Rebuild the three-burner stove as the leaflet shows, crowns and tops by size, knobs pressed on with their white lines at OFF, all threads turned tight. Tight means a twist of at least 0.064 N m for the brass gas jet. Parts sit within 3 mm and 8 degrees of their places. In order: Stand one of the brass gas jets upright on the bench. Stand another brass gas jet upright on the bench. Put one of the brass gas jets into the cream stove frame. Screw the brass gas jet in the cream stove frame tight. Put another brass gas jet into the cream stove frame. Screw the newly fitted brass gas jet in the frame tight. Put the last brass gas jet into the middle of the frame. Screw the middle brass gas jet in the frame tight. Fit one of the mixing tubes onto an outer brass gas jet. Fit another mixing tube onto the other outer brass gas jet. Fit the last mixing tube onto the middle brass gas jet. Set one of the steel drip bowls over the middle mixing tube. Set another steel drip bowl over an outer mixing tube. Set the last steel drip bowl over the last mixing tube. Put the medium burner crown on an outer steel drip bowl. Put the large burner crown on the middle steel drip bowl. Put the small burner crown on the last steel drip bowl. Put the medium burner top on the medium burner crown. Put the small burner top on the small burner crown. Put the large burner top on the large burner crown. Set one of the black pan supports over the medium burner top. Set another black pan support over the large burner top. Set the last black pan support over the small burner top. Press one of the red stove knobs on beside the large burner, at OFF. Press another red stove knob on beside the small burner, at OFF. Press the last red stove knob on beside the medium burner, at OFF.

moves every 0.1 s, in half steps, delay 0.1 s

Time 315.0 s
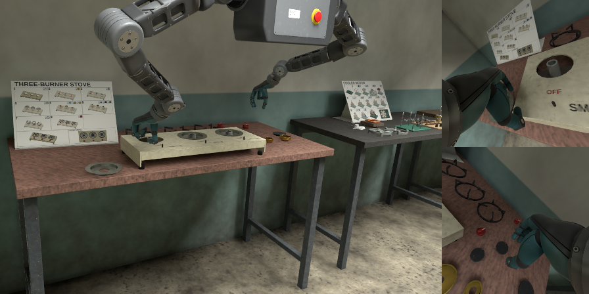C516 R555578734500600500426500568045t515517624i524576626m506577626r490540566e645494676 L432597591489599508590514458026t516481607i516424608m507456574r490459566e433499507

L430520436496462500500
L444540450498462498500
L457560463498464498500
L475568479498470498500
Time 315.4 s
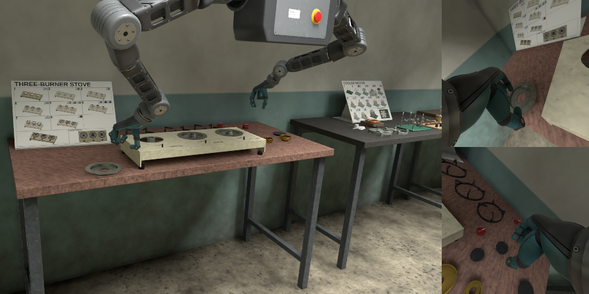C516 R555578734500600500426500568045t515517624i524576626m506577626r490540566e645494676 L417600577488599503598513483026t516481607i516424608m507456574r490459566e433495505

L489560489498478500500
L498536498e508530517
L500514500
L500502500500500500500
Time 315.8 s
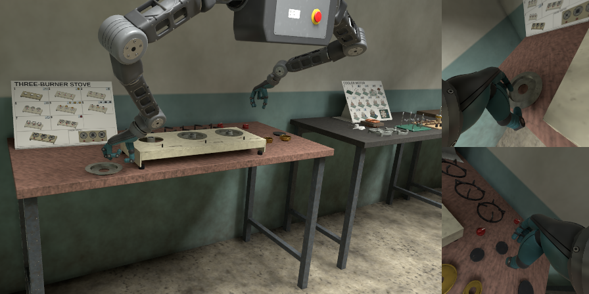C516 R555578734500600500426500568045t515517624i524576626m506577626r490540566e645494676 L414612574488599500599512499026t516481607i516424608m507456574r490459566e436504508

L500500500
hold
L499506506
L495520513
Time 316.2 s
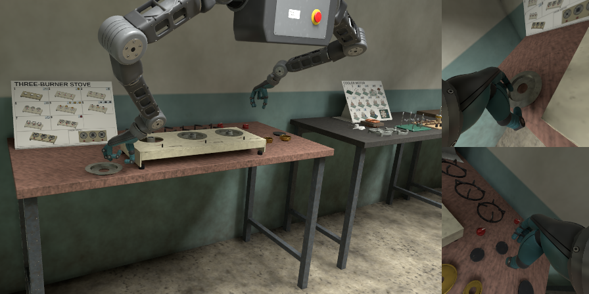C516 R555578734500600500426500568045t515517624i524576626m506577626r490540566e645494676 L414612574488599500599512499026t516481607i516424608m507456574r490459566e436504509

L496534519
L498538516500500502500
L499536510
L498532504
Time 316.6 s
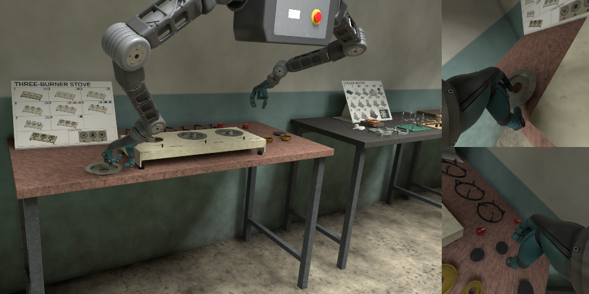C516 R555578734500600500426500568045t515517624i524576626m506577626r490540566e645494676 L413618577488599500599512499026t516481607i516424608m507456574r490459566e438509512

L498524502
L500512500
hold
Lt501495500i501505500
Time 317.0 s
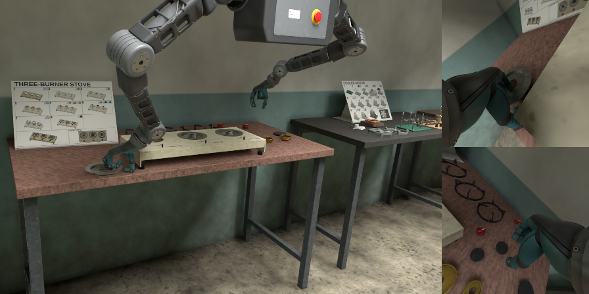C516 R555578734500600500426500568045t515517624i524576626m506577626r490540566e645494676 L413622578487599501599513499026t516481606i516424608m507456574r490459566e440513514

hold
Li501505500
Li501505500
Li500505500
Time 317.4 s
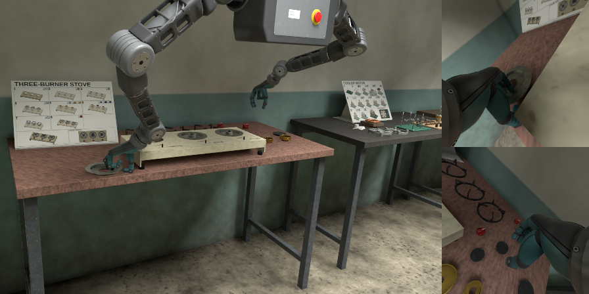C516 R555578734500600500426500568045t515517624i524576626m506577626r490540566e645494676 L413622578487599501599513499019t516477606i517430608m507456574r490459566e440513514

Lt500502501i500505500
Lt500504500i500505500
Li501505500
Li501505500
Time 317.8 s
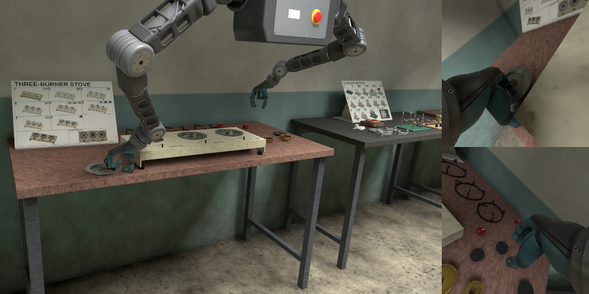C516 R555578734500600500426500568045t515517624i524576626m506577626r490540566e645494676 L413622578487599501599513499017t517478606i518436608m507456574r490459566e440513514

Li501505500
Lt500502501i501505500
Li500505500
Li500501500
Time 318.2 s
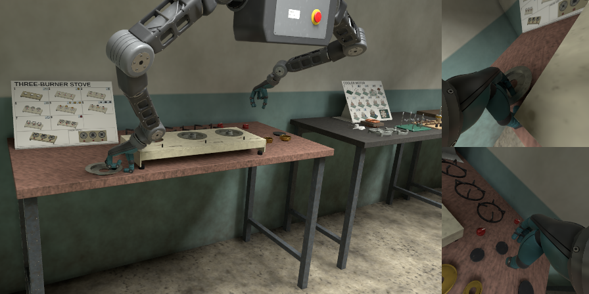C516 R555578734500600500426500568045t515517624i524576626m506577626r490540566e645494676 L413622578487599501599513499016t517479606i519441608m507456574r490459566e440513514

Lt500496500i500504498m500500499r500500499
Lt501489498i502509494m500500497r500500497
Lt501483495i503515490
Lt502485495i503513491m500500497r500500497
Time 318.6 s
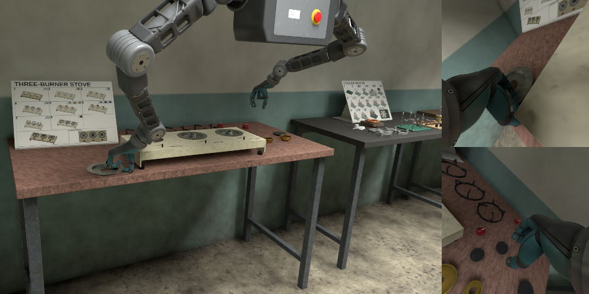C516 R555578734500600500426500568045t515517624i524576626m506577626r490540566e645494676 L413623577487599501599513499009t517474606i519446606m507456572r490459564e440513514

Lt501483493i503516492m500500497r500500497
L500498500501500506500t502486494i502510497m500500497
L500494500502500518500t502485493i502511496m500500497r500500497
L502490500504500530500t502484491i503514493m500500497r500499497
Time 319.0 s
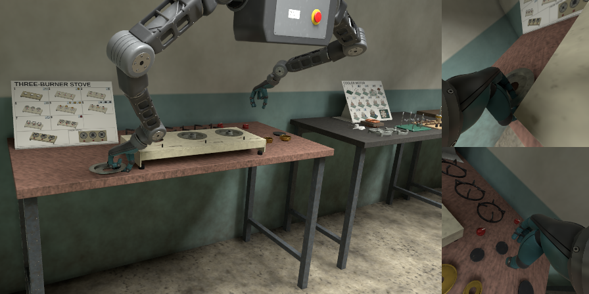C516 R555578734500600500426500568045t515517624i524576626m506577626r490540566e645494676 L413622578484599501599516499000t518467606i520453603m507456569r490459560e440513514

L502488500506498538500t502483490i504516490m500500497
L502484500506498538500i504516488m500500497r500499498
L502478500506498536500
L500454500505500526500i504516486m500499498r500499498
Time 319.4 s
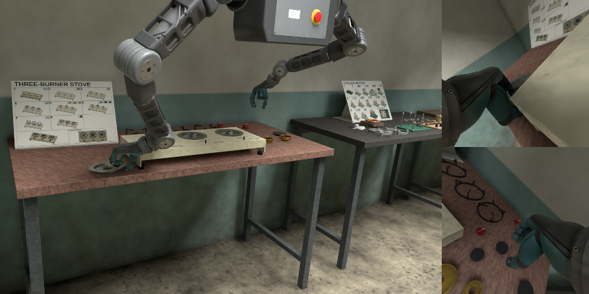C516 R555578734500600500426500568045t515517624i524576626m506577626r490540566e645494676 L412618578458591504591542501000t518466607i520453606m507456565r490458557e445519515

L498420500502500514500e478466480
L501394508501502506500e463446474
L513390525500504502500
L534416550500512500500
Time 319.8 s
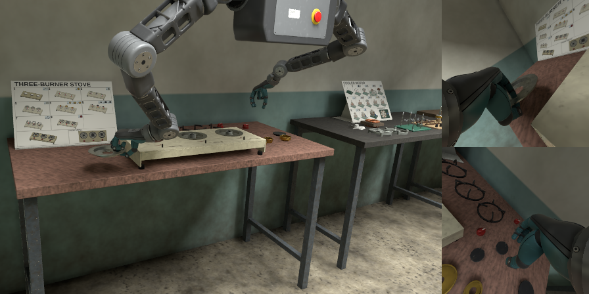C516 R555578734500600500426500568045t515517624i524576626m506577626r490540566e645494676 L412603579453588506588548500000t518466606i520453606m507455564r490457556e442513512

L551450575500522500500
L559478592500530500500
L564494597500532500500e510534537
L564498599500532500500e511536543
